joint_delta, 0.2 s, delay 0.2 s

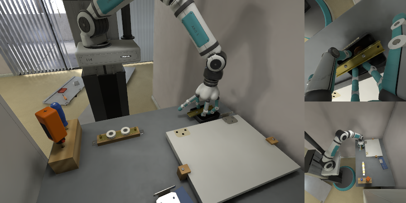R joints -47 53 84 0 43 41, 480 448 39, 0 0 -100, 99 10 0, 42, tips 0 -29 147, 112 -36 129, 17 23 146, -17 23 146, -113 -37 129. Torso joints 774. Camera 923 31 493, -76 26 -59, 31 95 1

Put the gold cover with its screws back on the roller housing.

R500501502500497500493t500506500i500500500m497497501r503496500l499500500
